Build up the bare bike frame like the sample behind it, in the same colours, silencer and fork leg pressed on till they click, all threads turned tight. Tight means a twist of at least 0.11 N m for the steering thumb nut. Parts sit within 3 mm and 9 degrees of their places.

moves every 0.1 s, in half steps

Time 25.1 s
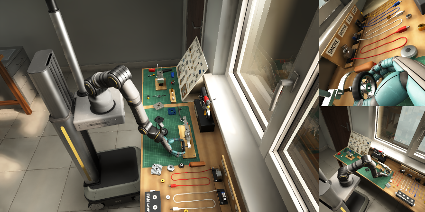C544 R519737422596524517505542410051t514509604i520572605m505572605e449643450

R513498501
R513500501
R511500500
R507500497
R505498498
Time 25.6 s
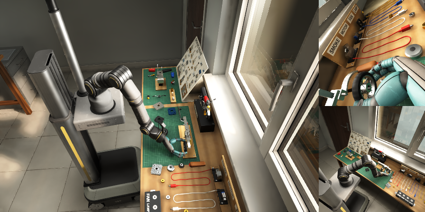C544 R521737422596524517505542410051t514509604i520572605m505572605e449644450

R503494501
R502496504t500521497m500490499
R503498507
R502504505
R503506503
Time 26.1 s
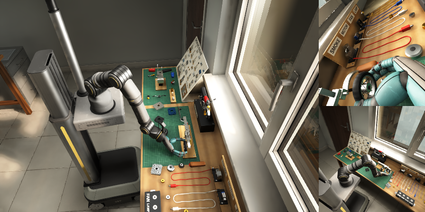C544 R521737422596524517505542410051t513509604i520572605m505572605e449644450

R504504498
R505500496
R505498498
R507498501
R507498501
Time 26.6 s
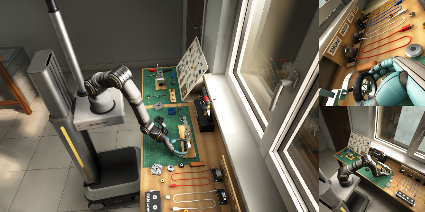C544 R521737422596524517505542410051t512509604i520572605m505572605e450644450

Rt503522496
hold
hold
R503500501
R500500500
